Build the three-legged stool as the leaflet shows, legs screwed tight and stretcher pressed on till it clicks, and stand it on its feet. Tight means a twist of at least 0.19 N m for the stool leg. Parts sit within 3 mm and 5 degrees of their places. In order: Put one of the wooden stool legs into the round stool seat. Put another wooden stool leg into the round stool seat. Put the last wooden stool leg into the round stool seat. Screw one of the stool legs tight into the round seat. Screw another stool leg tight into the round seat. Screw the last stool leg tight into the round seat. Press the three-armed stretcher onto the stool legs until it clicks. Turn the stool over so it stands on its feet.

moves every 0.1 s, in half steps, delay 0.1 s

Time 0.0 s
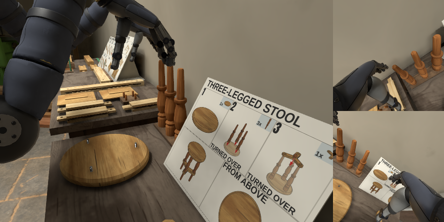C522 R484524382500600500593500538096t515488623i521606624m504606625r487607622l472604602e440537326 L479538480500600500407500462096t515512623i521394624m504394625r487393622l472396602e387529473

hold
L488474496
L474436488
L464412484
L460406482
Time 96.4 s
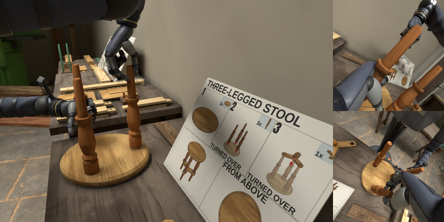C522 R470541427536593507409537480017t514531624i524562625m505565625r490540560l479540554e477491355 L437572420552512415415516450036t474517607i520465573m506468577r492475578l481471583e313569440

R503502507500616498500t503521493i498490497m500487495l500501498
R505500507500618498500i498491497l500501498
R507500505498618498500r499501499e510478471
R508500503498618498500l500501499e508472475
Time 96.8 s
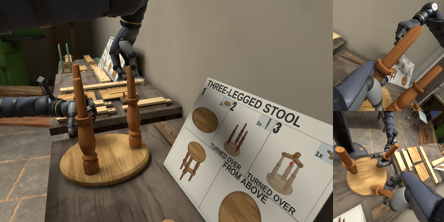C522 R470541427529593477427537557018t514530624i524561625m506565625r490540557l478541552e480490349 L437572420552512415415516450036t474517607i520465573m506468577r492475578l481471583e313569440

R508502501498618498500r500502499e504466476
R508502499498618498500e499460482
R508502499498618500500e496462489
R509502497498618500500e492462497
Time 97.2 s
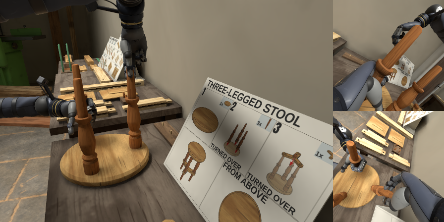C522 R470541427501593463498537593018t514530624i525561625m506565626r490542556l478542551e481483344 L437572420552512415415516450036t474517607i520465573m506468577r492475578l481471583e313569440

R507502495498618500500e489464504
R507502495498618500500
R505502493498618502500e483470518
R503502492498618502500t504522492i497490497m500486494r499501500e480472523
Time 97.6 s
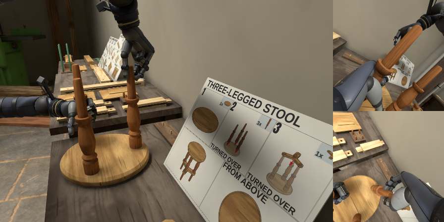C522 R470541427472593477571536561018t514530624i525561625m506565626r490542556l478542551e479475344 L437572420552512415415516450036t474517607i520465573m506468577r492475578l481471583e313568439

R501502492498620502500e480478527
R499502492498618502500e479486529
R499500494500618502500e481492530
R497500493500618502500
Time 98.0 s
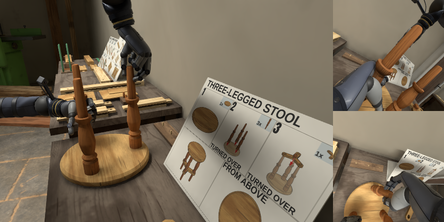C522 R470542427464593507592537483018t515530624i524562625m506565625r490543556l478542551e475470349 L437572420552512415415516450036t474517607i520465573m506468577r492475578l481471583e313569439

R497500495500610502500e486498526
R496500497500568502500
hold
R500500500502504502500
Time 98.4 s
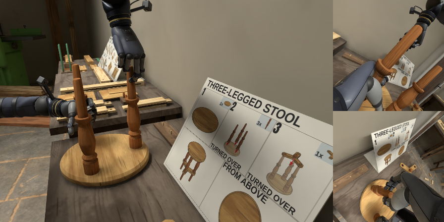C522 R470542427478593529557536426018t515530624i524562625m506565625r490543556l478542551e472469354 L437572420552512415415516450036t474517607i520465573m506468577r492475578l481471583e313568439

hold
Rt504519494i498492497m500488495
R500500502502498502500t503514496i498494498m500491497
R500500502502494502500t501505499i499498499m500497499
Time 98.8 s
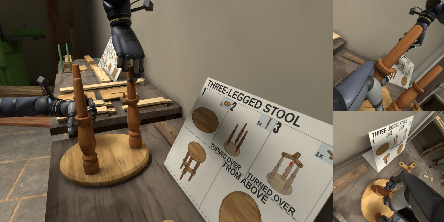C522 R470542427478593530555537425018t515530624i524562625m506565625r490543556l478542551e472469354 L437572420552512415415516450036t474517607i520465573m506468577r492475578l481471583e313568439

R502500502502482500500t500499500i500501500m500501500
R503502505502442500500t500498500i500502500m500502500
R503502507500404502500t499497500i500503500m500504500e512502477
R503500507500388500500t499496500i500503500m500505500
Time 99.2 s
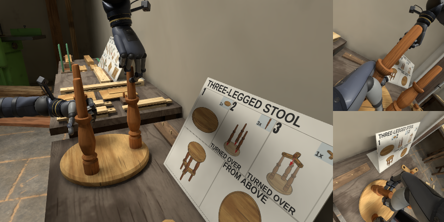C522 R470542427472593525570537439021t515528624i524564625m506566626r490543556l478542551e473470353 L437572420552512415415516450036t474517607i520465573m506468577r492475578l481471583e313568439

R501498506500384500500t500494500i500508500m500505500r500498503l500498504
R501500506500384500500i500506500r500499503l500499503e518512472
R499502506502384500500r500498507l501498506
R497502506502384500500r500500504l501500503
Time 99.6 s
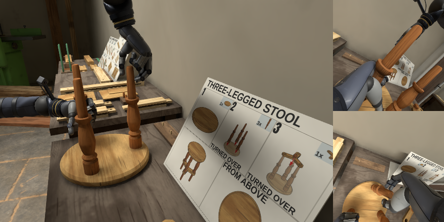C522 R470542427463593495592538512033t515523624i524571625m506571626r490542558l478540553e476472347 L437572420552512415415516450036t474517607i520465573m506468577r492475578l481471583e313569439

R497500506500384500500r500500504l500500503e517528480
R497500506500384500500r500500502l500500502
R495500503500384500500r500500502e511532494
R494502501502384500500
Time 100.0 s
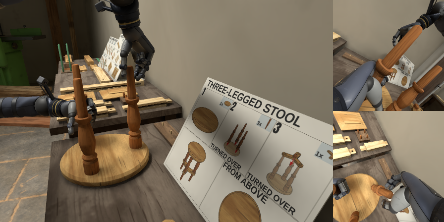C522 R470541427480593468549538578035t515522624i524572625m506572626r490541563l478540557e480478344 L437572420552512415415516450036t474517607i520465573m506468577r492475578l481471583e313569439

R494500499502384500500r500500501l501500501e505532505
R494500497500384500500r500499501
R494500497500384500500
R494502497500382500500r500499501l500499501e492522523
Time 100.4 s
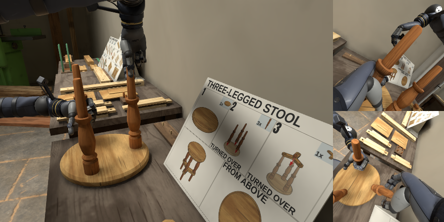C522 R470541427511593464471538588035t515522624i524572625m506572626r490541565l479540559e481485345 L437572420552512415415516450036t474517607i520465573m506468577r492475578l481471583e313568439

R496502497500382500500
R497500495500384500500
R499500496500384500500e488512526
R501500494500384500500
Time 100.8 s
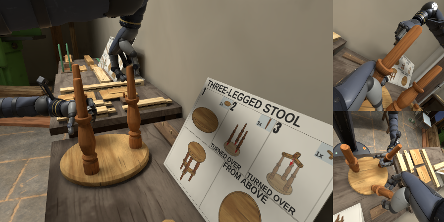C522 R470542427535593486414537534035t515522624i524572625m506572626r490540566l478539560e479491351 L437572420552512415415516450036t474517607i520465573m506468577r492475578l481471583e313569440

R501500494500384500500
R503502494500384500500e489496519
R505502495500384500500
R505500497500382500500
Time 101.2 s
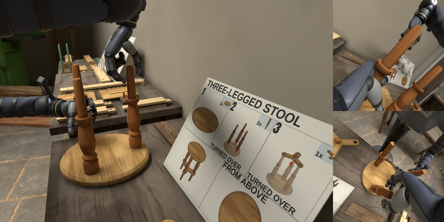C522 R470542427533593518418537456035t515522624i524572625m506572626r490540566l478539560e477491355 L437572420552512415415516450036t474517607i520465573m506468577r492475578l481471583e313569439

R506500499500390500500e497496504
R504500499498434500500
R502500500498478500500
R500502502500496500500
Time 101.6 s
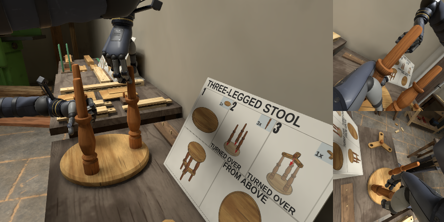C522 R470541426512593535468537413035t515522624i524572625m506572626r490540566l478539560e476490356 L437572420552512415415516450036t474517607i520465573m506468577r492475578l481471583e313568439

hold
R500500500t500504500i500496500m500495500
Rt500510500i500495500
Rm500494499
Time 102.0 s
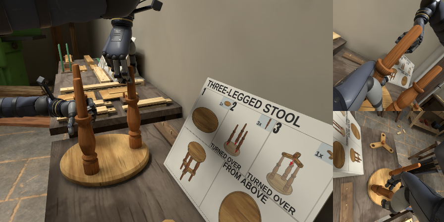C522 R470542427512593535470537412034t515522624i524571625m506571626r490540566l478539560e476491356 L437572420552512415415516450036t474517607i520465573m506468577r492475578l481471583e313568439

Rt500504500i500495500m500494499
Rt500498500i500495500m500495500
Rt500500499i499500500m501500500
Rt502519494i498493498m500492497r500500499l501501499
Rt504537484i497484494m499484492r500500497l501500497
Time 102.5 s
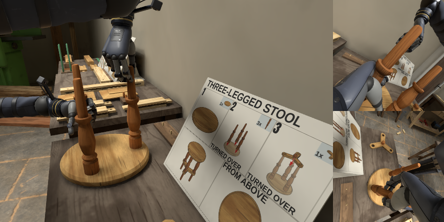C522 R470542426512593535470537412022t515528624i524565625m506565626r490540566l478539560e476491356 L437572420552512415415516450036t474517607i520465573m506468577r492475578l481471583e313568439

R500500502500508500500t506546475i497477490m499476487
R498500502500550500500t506541479i498480492m499478489r500500497l501500497
R495500503500594498500t507543476i497479491m501478489r500500497l501501497e500500498
R495502503500614498500t506540477m505489494
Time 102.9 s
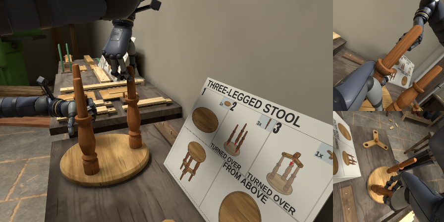C522 R470541427520593531449537422012t515533623i525563625m502557622r490540562l479539556e476491357 L437572421552512415415516450036t474517607i520465573m506468577r492475578l481471583e313568439

R498502502502618498500t504535482i496483493m504492496r500500497l500500498
R498502502502618500500t503529487i497484495m505497499r500501497l500500498e513502478
R498502500500620500500t499523490i496485495m502499500l500500498
R498502502500620498500t497519493i496487496m502502501r500501497l500501498e515490470
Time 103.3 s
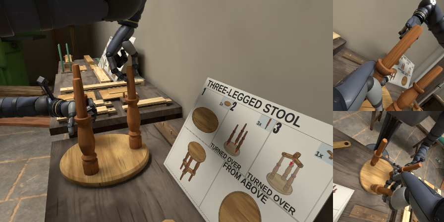C522 R470541427537593504408537489012t518534623i526566625m504556622r490540559l479540554e477491355 L437572420552512415415516450036t474517607i520465573m506468577r492475578l481471583e313569440

R498502502500618498500t496514495i496489497m502504502l500501498
R497502504500618500500t496512496i497490497m502506502r500501498
R499504504500618500500t498512496i497488497l500501499e511478469
R502504502500618498500t503517494i497488496m501502501r500502499
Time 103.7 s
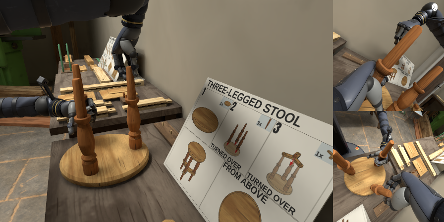C522 R471541427526593474433537565015t511532623i524564625m506560623r490541556l478541551e480490349 L437572420552512415415516450035t474517607i520465573m506468577r492475578l481471583e313569439

R502502502500618498500t508524491i497486495m500494498
R504502503500620500500t511528488i497484494m500490496e501464482
R502502500500620500500t512531486i497483494m499488496
R500502500500618500500t513532485m499489495
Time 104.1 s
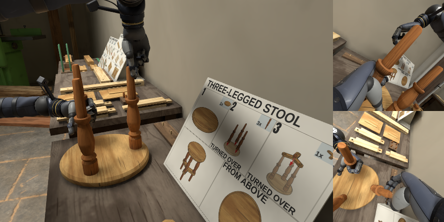C522 R471542427496593463508537592013t508534622i523563624m506561624r490543556l478541551e481483344 L437572420552512415415516450035t474517607i520465573m506468577r492475578l481471583e313569440

R500502500498618500500e487462506
R500502500498618500500t514530487i498484494m500490496
R498502500498618500500t515528488i498484494m501491496
R498502500498618500500t515526489i498485494m501492497e480472527
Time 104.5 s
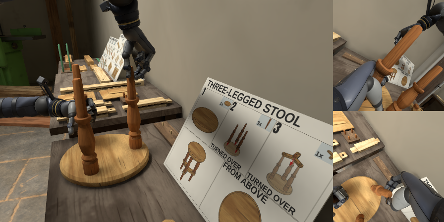C522 R471542426469593480577537553013t508534622i523563624m505561624r490543556l478541551e479475343 L437572420552512415415516450036t474517607i520465573m506468577r492475578l481471583e313569439

R498502500498620502500t514524491i498488496m500493498
R496502499498620502500t513522491m500495498e476482535
R498502500498618502500t512521492i498486495
R498502500498618502500t512520492m500497498e478492535
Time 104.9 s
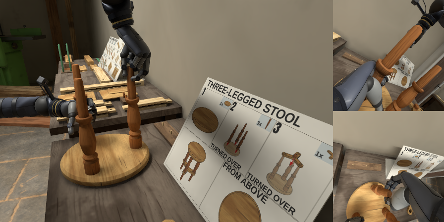C522 R470542426465593512589537474014t511534623i524564625m506560624r490543556l478541551e475470348 L437572420552512415415516450036t474517607i520465573m506468577r492475578l481471583e313569439

R498502500498612502500t512520493i498487496m500497499
R502502502500570502500i497487496
R506502503500526502500t513523491i497485495m500497499
hold
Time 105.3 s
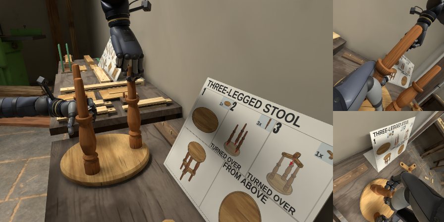C522 R469542426478593530556537426014t512533623i523564624m506559623r490543556l478541551e472469354 L437572420551512415415516450036t474517607i520465573m506468577r492475578l481471583e313569439

Ri498485495m500499499
Rt509518494i498489497m500499500
R510502503500496500500t503506498i499496499m500500501
R510502503502482500500t500499500i500501500m500501500
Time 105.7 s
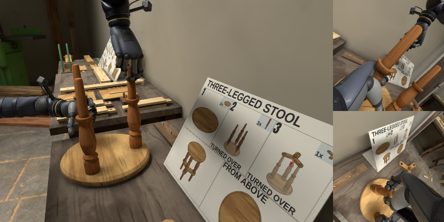C522 R469542426478593529556537426014t513533623i523565625m506558623r490543556l478541551e472469354 L437572420551512415415516451036t474517607i520465573m506468577r492475578l481471583e313569439

R511502506502444500500t500498500i500502500m500503500
R511502508502406502500t500497500i500503500m500505500e513502478
R511502510502388500500t500496500i500504500m500507501e516504474
R504502511500382500500t502491500i500508500m501512502r500498504l500500503e518510472
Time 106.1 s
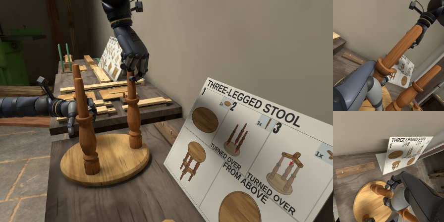C522 R470542426465593515584538462020t512529623i523568625m505561623r490543556l478541551e473470351 L437572420551512415415516450036t474517607i520465573m506468577r492475578l481471583e313569439

R501500508500382500500t503491501i501505501m501513502r500499504l500499503e518514474
R499500508502384500500t502494501i501501501m501508502r500498507l501498506e518518474
R497500506502384500500t501499501m500502501l500499504e517522478
R495500505500384500500r499500504l500500503
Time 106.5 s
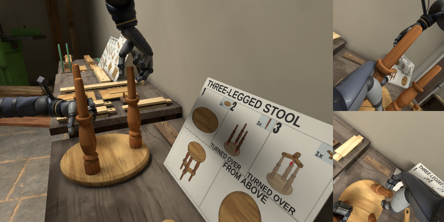C522 R470542427466593483583538541038t515520624i524573626m506573625r490541561l479540556e477473346 L437572420552512415415516450036t474517607i520465573m506468577r492475578l481471583e313569439

R495500505500384498500r500500502l500500502
R495502503502384500500r500500502
R494502501502384500500e509532497
R494502499500382500500r500500502l501500501
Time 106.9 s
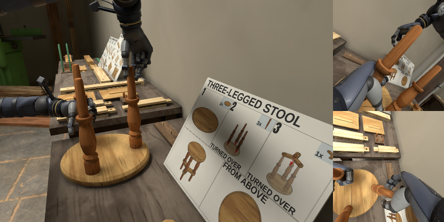C522 R470542427491593464521538590035t515522625i524572626m506572626r490541565l478540558e480480344 L437572420552512415415516450036t474517607i520465573m506468577r492475578l481471583e313569439

R494500499500382500500
R494500497500384500500e497528520
R494500497500384500500l500499501
R497500495500384500500
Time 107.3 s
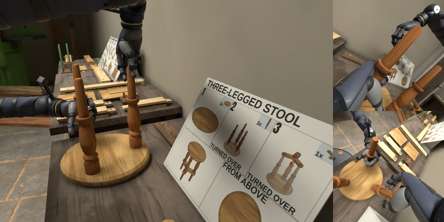C522 R470542427522593470444538574035t515522625i524572626m506572626r490541566l479540559e481487346 L437572420552512415415516450036t474517607i520465573m506468577r492475578l481471583e313569440

R499502496500384500500e490518529
R499500494500384500500
R499500494500382500500e486504526
R501502494500382500500
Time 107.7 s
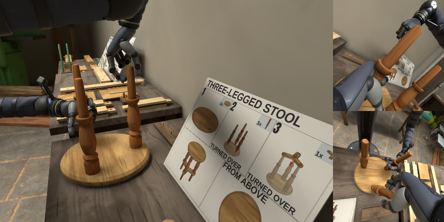C522 R470542427537593498407537505035t515522625i524572626m506572626r490541566l479539560e479491352 L437572420552512415415516450036t474517607i520465573m506468577r492475578l481471583e313568439

R503500496500384500500e489498519
R505500497500384500500
R507500495500384498500
R505500497498392500500e495490503
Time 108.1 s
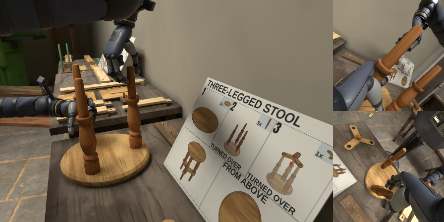C522 R470542427525593528438538432035t515522625i524572626m506572626r490541566l479539560e477491356 L437572420552512415415516450036t474517607i520465573m506468577r492475578l481471583e313569439

R504500501498432500500
hold
hold
hold
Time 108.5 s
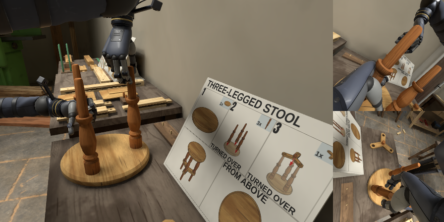C522 R470542427512593535470537412035t515522625i524572626m506572626r490541566l479539560e476490357 L437572420552512415415516450036t474517607i520465573m506468577r492475578l481471583e313569439

R500500500500500500500t500506500i500494500m500494500
hold
Rt500506500i500494500m500494500
Rt500505500i500495500m500494500
Rt501505499i499497499m500497499
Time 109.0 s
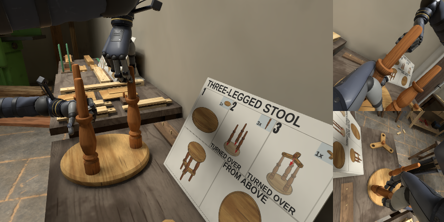C522 R470542427512593535470537412023t515527625i524565626m506566626r490541566l479539560e476490357 L437572420552512415415516450036t474517607i520465573m506468577r492475578l481471583e313569439

Rt502520493i498490497m500492496r500500498l500501498
Rt504531487i498486494m500487493r500500497l501500497
hold
R500500500500526500500t504536483i497483493m499482491r500500497l501501497
R497500504502574500500t504540480i497482493m499479490r500500497l501500497
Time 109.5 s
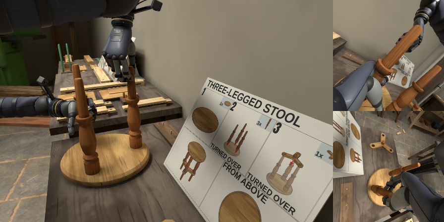C522 R470542427512593535470537412018t516530624i524562624m506564625r490541564l479539557e476490357 L437572420552512415415516450036t474517607i520465573m506468577r492475578l481471583e313569439

R497500506502608498500t505541479i497481493m499478489e503504496
R497500508502616498500t506539481i497482493m500478490r500500497l500500498
R499500508502618498500t506536483i496485494m499481491l500500498
R499500508502618498500t507531487i496489496m498483493r500500497l500500498e513498478
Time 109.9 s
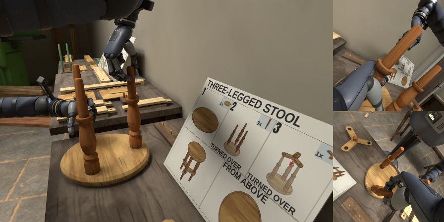C522 R470542427531593518421536451017t512531624i525560624m508566625r491540561l479539554e476491357 L437572420552512415415516450036t474517607i520465573m506468577r492475578l481471583e313569440

R501502508503618496500t509525491i497491497m497485494l500501498e514488472
R503502509503618496500t509522493i498492498m498487495r499501498
R505502509503618496500t508520494i499493498m499488496
R507502507501618496500t507518494i499493498m499487495r499501499l500501499e513482470
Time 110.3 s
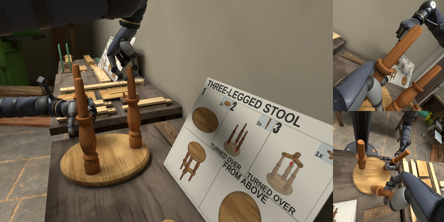C522 R470542427534593487412537530018t513530624i524561625m506566625r490540558l479540552e479491352 L437572420552512415415516450036t474517607i520465573m506468577r492475578l481471583e313569439

R507502505500618498500m500489496r500501499e510474471
R508502503500616498500t504517495i498494498l500501499e506466475
R508502501498616498500t504520493i498492497m500489495r500501499
R508502499498618500500t504522492i498491497m499487495r500501499
